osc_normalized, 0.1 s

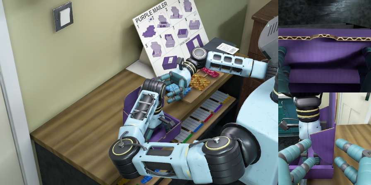R 507 -64 925, -4 97 -26, 100 4 -1, 39, tips 18 -29 130, 19 26 130, -19 26 131, -19 -24 130. L 460 49 812, 0 0 -100, -4 100 0, 112, tips 19 70 129, 19 -71 129, -19 -71 129, -19 70 129. Base. Camera -275 907 1879, 54 -58 -61, -73 -69 1

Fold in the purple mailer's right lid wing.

[-0.028, -0.143, 0.007, -0.109, -0.007, 0.000, -0.03, 0.000, -0.010, 0.002, 0.000, 0.016, 0.001, 0.000, 0.012, 0.001, 0.000, -0.015, 0.001, 0.000, -0.002, 0.000, 0.000, 0.000, 0.000, -0.97, 0.000, 0.000, 0.000, 0.000, 0.000, 0.000, 0.000, 0.000, 0.000, 0.000, 0.000, 0.000, 0.000, 0.000, 0.000]
